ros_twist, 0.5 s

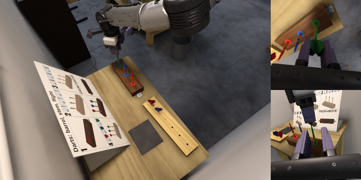R 425 -45 157, 83 54 15, 55 -84 0, 24. L 523 52 162, 0 1 -100, -68 -73 0, 25. Camera 687 592 702, -21 -47 -86, -86 50 -6

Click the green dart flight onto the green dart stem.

right_twist: {linear: {x: 0.000, y: 0.000, z: 0.000}, angular: {x: 0.00, y: 0.00, z: 0.00}}
right_gripper: {position: 0.024}
left_twist: {linear: {x: -0.002, y: 0.000, z: -0.020}, angular: {x: 0.00, y: 0.00, z: 0.00}}
left_gripper: {position: 0.021}
